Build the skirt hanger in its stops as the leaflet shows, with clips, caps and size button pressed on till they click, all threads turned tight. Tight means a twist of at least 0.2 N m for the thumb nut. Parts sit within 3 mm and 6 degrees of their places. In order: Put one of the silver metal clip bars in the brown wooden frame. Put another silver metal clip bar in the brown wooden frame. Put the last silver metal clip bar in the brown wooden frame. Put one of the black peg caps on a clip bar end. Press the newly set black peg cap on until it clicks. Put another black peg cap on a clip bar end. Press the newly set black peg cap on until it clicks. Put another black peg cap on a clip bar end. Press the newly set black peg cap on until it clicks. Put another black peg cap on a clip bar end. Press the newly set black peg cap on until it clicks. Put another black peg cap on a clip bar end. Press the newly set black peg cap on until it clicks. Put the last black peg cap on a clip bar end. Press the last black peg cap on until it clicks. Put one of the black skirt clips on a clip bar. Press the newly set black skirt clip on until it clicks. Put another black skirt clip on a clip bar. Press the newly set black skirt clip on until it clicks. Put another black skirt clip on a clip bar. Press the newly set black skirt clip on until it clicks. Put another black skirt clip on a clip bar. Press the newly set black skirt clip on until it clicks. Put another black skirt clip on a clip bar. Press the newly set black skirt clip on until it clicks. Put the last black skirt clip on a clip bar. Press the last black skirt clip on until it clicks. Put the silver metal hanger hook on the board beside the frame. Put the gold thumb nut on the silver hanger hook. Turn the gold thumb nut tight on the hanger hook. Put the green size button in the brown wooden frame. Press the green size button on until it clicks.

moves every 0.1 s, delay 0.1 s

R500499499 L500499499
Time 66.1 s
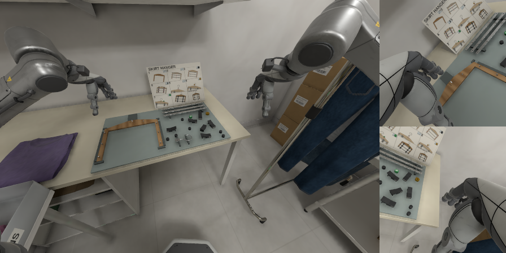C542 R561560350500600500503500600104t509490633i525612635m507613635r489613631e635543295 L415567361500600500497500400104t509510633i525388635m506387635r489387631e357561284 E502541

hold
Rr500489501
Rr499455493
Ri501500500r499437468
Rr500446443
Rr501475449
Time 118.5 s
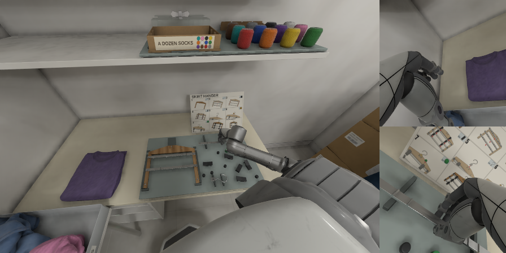C546 R553674383500600501490500599011t516537634i526563635m506563635r489546560e618613294 L349590273500600500548500412104t509510633i525388635m506387635r489387631e359573168 E471546

R457498466t501522492e482520494
R457499465t501522492e479522493
R457500465t501522492m500490495e476524493
R457500465t501522492e473524494
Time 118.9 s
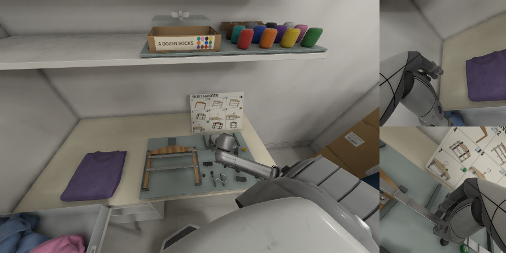C546 R535673368500600501490499599011t516536634i526563635m506563635r489546560e611622291 L349591273500600500548500412104t509510633i525388635m506387635r489387631e360573168 E471546

R457500465t500522492e471523494
R457499466t500522492e469522493
R457499466t500522492e467522493
R457499465t500522492e465521492
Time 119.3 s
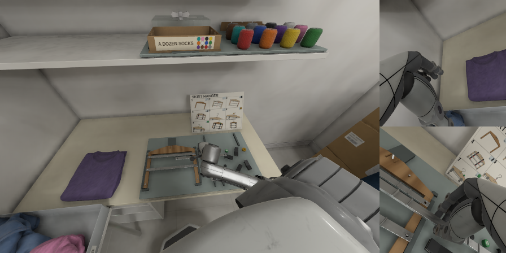C546 R516673353500600501490499600011t516536634i526563635m506563635r489546560e599632287 L349591273500600500548500412104t509510633i525388635m506387635r489387631e360573168 E471546

R458500465t500522492e464520491
R458500465t500522492e462518491
R458500466t500522492e461516491
R458500466t500522492e460514490
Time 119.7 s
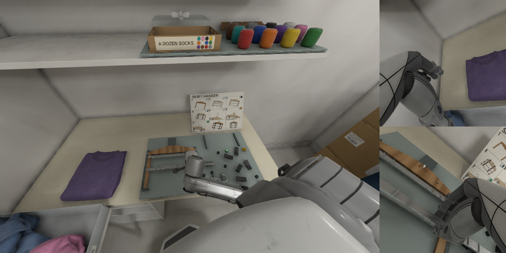C546 R497673338500600501490499600011t516536634i526563635m506563635r489546560e583641283 L349591273500600500548500412104t509510633i525388635m506387635r489387631e360573168 E471546

R458500466t500522492e459513489
R461501468t500522492e462510489
R467505473t500522492e469507490
R477510481t500522492e480504492
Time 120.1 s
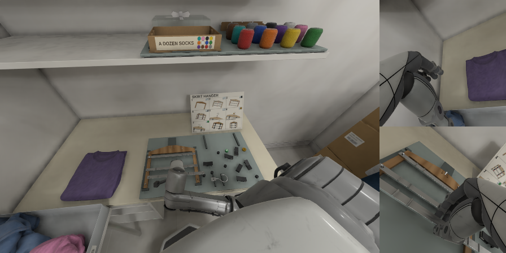C546 R479674324501600501490499599011t516536634i526563635m506563635r489546560e566646279 L349590273500600500548500412104t509510633i525388635m506387635r489387631e360573168 E471546

R490516490t500522492e492502494
R498514497t500522492e500500497
R501506499t500522492
Rt499522492
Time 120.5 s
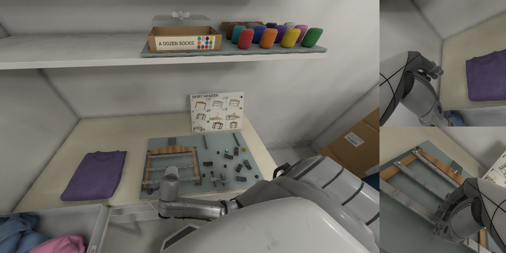C546 R475680321501600500490500599011t516536634i526563635m506563635r489546560e561647276 L349590273500600500548500412104t509510633i525388635m506387635r489387631e360573169 E471546

Rt499522492
Rt499522492
R501501500t499522492
R502504500500499501500t499522492
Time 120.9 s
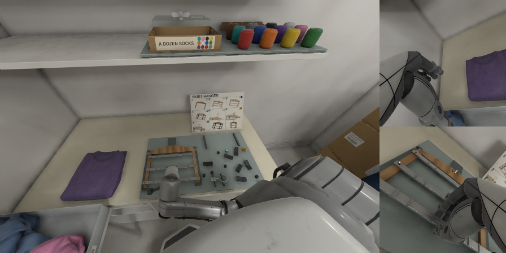C546 R475680320500600500490500599011t516536634i526563635m506563635r489546560e562647276 L349591273500600500548500412104t509510633i525388635m506387635r489387631e360573168 E471546

R502506500t499522492
R502505499500499501500t499522492
R501503499t499522492
Rt499522492
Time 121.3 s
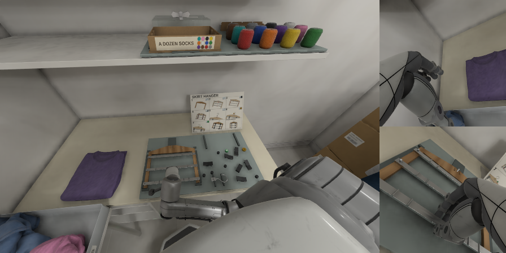C546 R475682320499600500488500599011t516536634i526563635m506563635r489546560e563647276 L349591273500600500548500412104t509510633i525388635m506387635r489387631e360573168 E471546

R501500500t499522492
Rt499522492
Rt499522492m500491496
Rt499522492
R501500499t499522492
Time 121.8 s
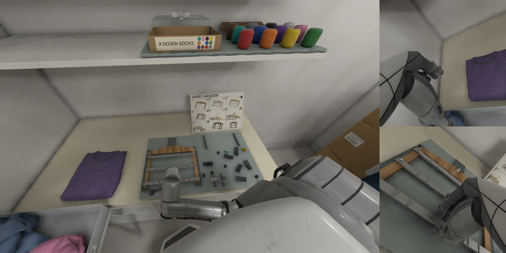C546 R475682321499600500488500599011t516536634i526563635m507563635r489546560e563647276 L349591273500600500548500412104t509510633i525388635m506387635r489387631e360573168 E471546

R501504500499500500500t499522492
R502508500498499500500t499522492
R502506500t499522492
Rt498522492
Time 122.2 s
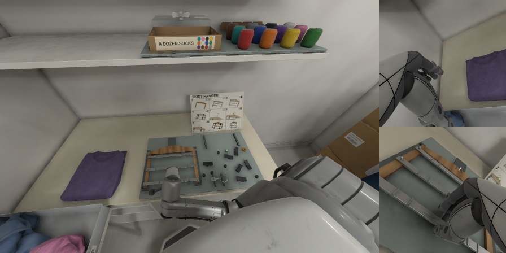C546 R475684321499600499488501599011t516536634i525563635m507563635r489546560e563647276 L349591273500600500548500412104t509510633i525388635m506387635r489387631e360573169 E471546

Rt498521492
Rt498521492
R502503499t498522492
R502498499t498522492
R502493499t498522492
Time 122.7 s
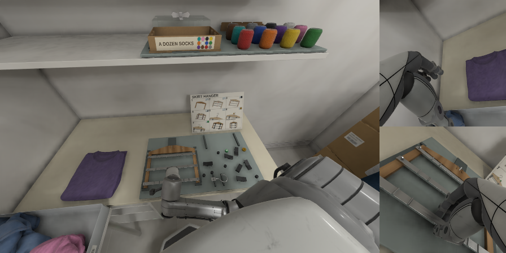C546 R475684321499600499488501599011t516536634i525563635m507563635r489546560e563647276 L349591273500600500548500412104t509510633i525388635m506387635r489387631e360573169 E471546

R501489500t498522492
R501487500t498522493
R501491499t498522493
R501496499t498522492
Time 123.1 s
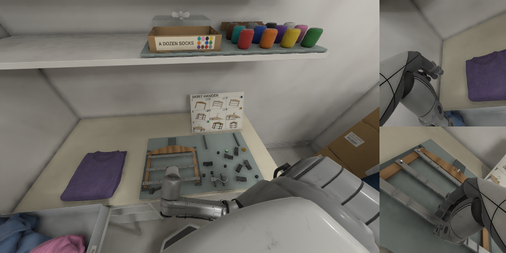C546 R475680320499600498488502599011t516536634i525563635m507563635r489546560e563647275 L349591273500600500548500412104t509510633i525388635m506387635r489387631e360573168 E471546

Rt498522492e499500504
Rt498522492
Rt498522492
R501500500t498522492
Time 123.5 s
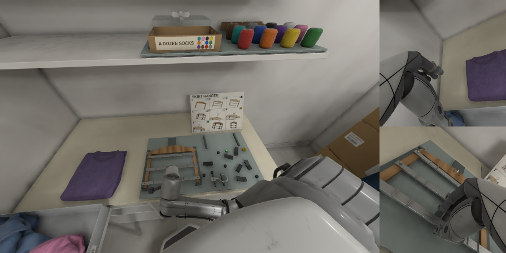C546 R475679320499600498488502599011t516536634i526563635m507563635r489546560e563647276 L349590273500600500548500412104t509510633i525388635m506387635r489387631e360573168 E471546

R501503500501502499500t498522492
R501506500501503498500t498522492
R500506500t498522492
R501504500t498522492
